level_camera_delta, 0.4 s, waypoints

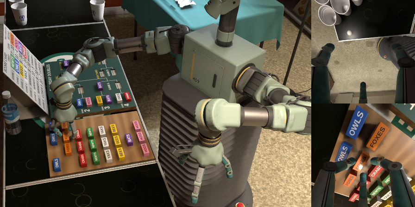R -316 1184 1243, -1 100 0, 96 1 26, 43, tips 0 -29 147, 26 15 147, -26 15 146. L 174 885 764, 0 100 0, -65 0 76, 142, tips 0 82 147, 71 -41 147, -71 -41 147. Base. Camera 1928, 3 63 78, 100 -5 0

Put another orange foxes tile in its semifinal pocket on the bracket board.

R500515500500499500486t500507500i494497500m506497500 L500500500500500500500 B500500500
